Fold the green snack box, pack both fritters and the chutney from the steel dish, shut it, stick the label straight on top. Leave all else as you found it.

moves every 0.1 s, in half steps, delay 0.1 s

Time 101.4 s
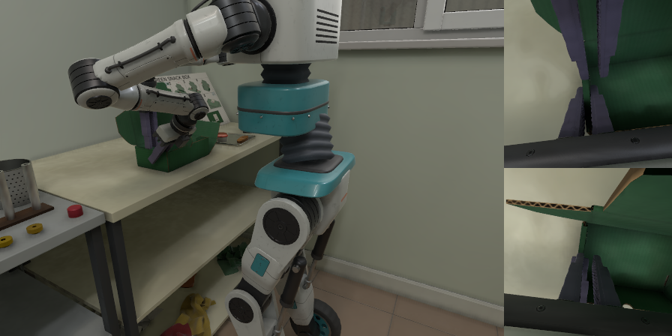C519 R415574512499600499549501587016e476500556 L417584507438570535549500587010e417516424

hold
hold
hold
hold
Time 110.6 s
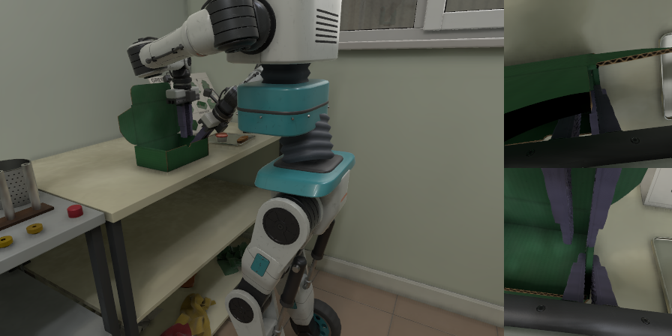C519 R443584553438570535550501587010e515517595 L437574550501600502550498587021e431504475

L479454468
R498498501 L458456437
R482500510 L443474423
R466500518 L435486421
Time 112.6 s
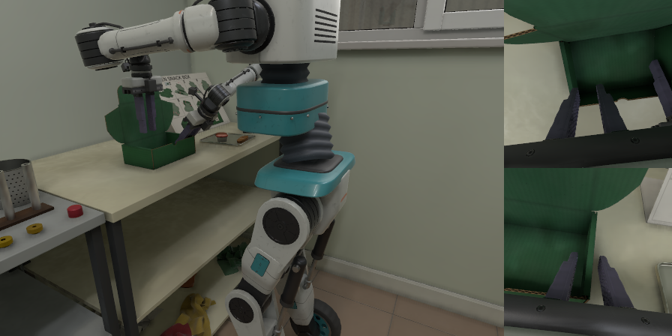C519 R429583560439571535550500587046e512513594 L411562520500600500550500587030e414498445

hold
hold
R500484500498500497500 L496498493503508501500
R498452501493500490500 L485494481507520503500
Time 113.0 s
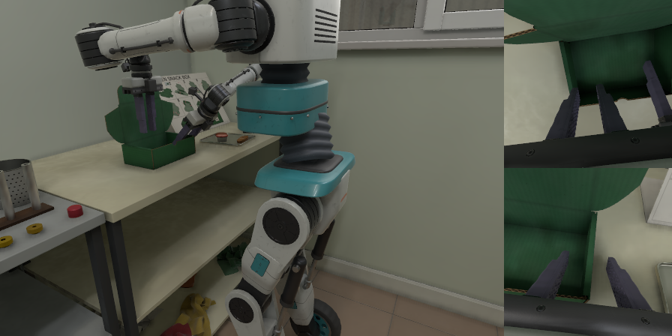C519 R429583560439571535550500587065e512513594 L411562520500600500550500586030e414498445

R505434511489500481500 L477490472509528503500
R520436523485500474500e515434526 L472488469511532502500
R535454544484500472500 L473486470511534502500
R547478567484500472500 L473484475511534505500
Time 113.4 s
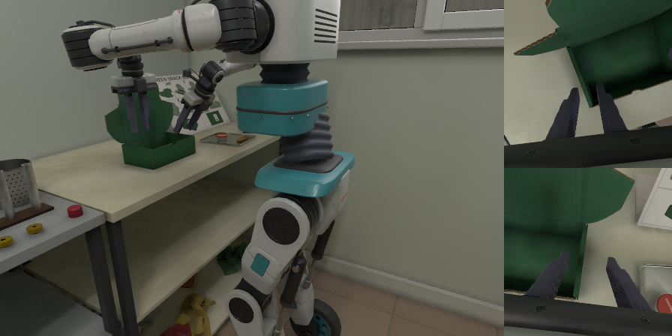C519 R432570564451583528550500587065e514503598 L406560513499600508568495573030e412497435

R555496581484500472500 L475480478511534505500
R555504586485500474500 L476476482512534504500
R555508586486500476500 L474476483512534504500
R554508587486500476500e547482512 L474476486509534503500
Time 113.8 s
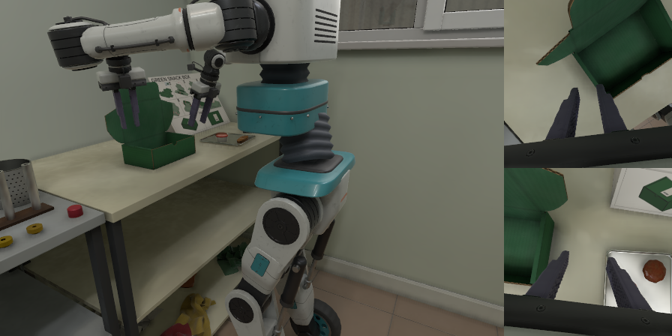C519 R444569582469593517550500587065e528496605 L400555509498598518585492552030e412497424

R555506589486500476500e537480509 L475474488509534503500
R554506587488500475500 L475474488511534505500
R554506587488500475500 L477474487511534505500
R554506587486500476500 L476472485512534504500
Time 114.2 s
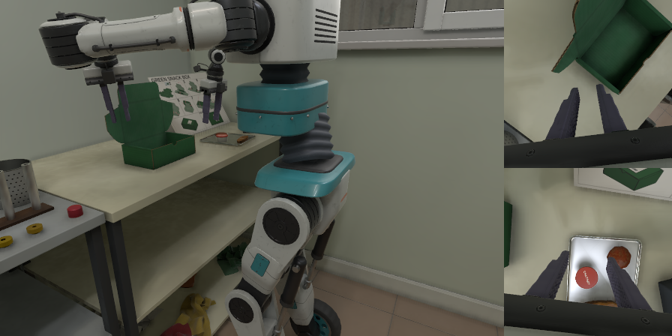C519 R455570601487599507550500587065e537492608 L395549506501597526596492527030e412496417

R545520571489500481500 L477474487512534504500
R526540543495500489500 L478478488509534503500
R511540519498500494500 L478480493509534503500
R503522505 L479484502512534504500
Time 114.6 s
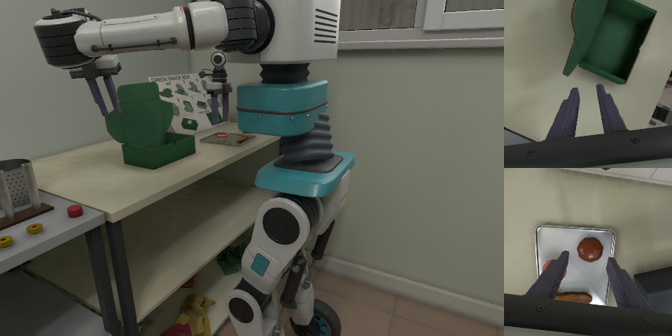C519 R464576614499600499550501587065e538494608 L390544503506594533600493500030e413495413

L482490512512534504500
L484496523511534505500
L484500530511534505500e495498532
L485502532512534504500
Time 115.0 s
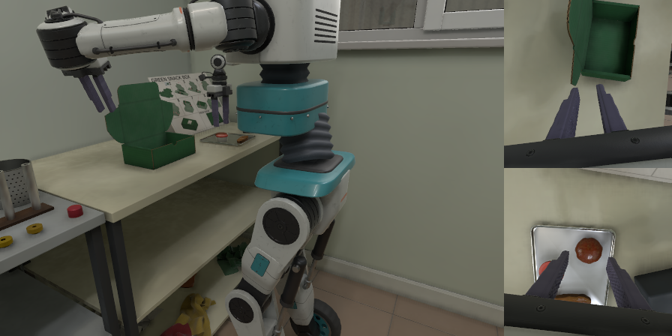C519 R464577614500600500550500587065e537495607 L386542506514591539596497473030e413496415

L486500529511532505500
L489502527511528505500
L492502520508520504500
L496502508
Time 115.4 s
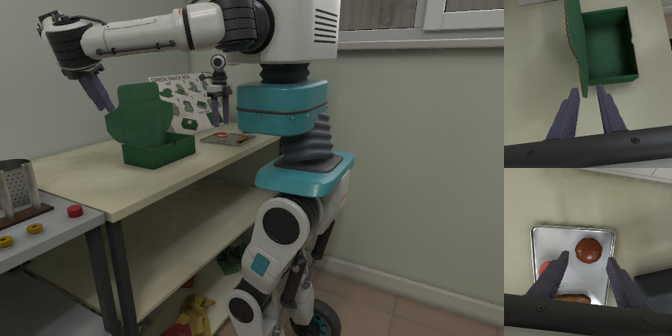C519 R464577614500600500550500587065e537495607 L383542513520588542588503452030e412496423

hold
L500500500500500500500
hold
hold
